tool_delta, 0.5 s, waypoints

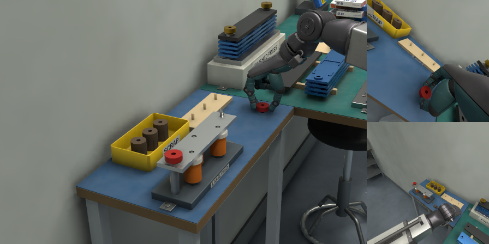R 169 557 1173, 0 100 0, -87 0 49, 26, tips 15 26 122, 24 68 123, 6 67 123, -8 31 78, -18 32 70. Base. Camera 575, -2 45 89, 100 4 0

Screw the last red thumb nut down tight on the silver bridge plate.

R524500471500500500482t503524491i498486497m500487496r500498493l502498492
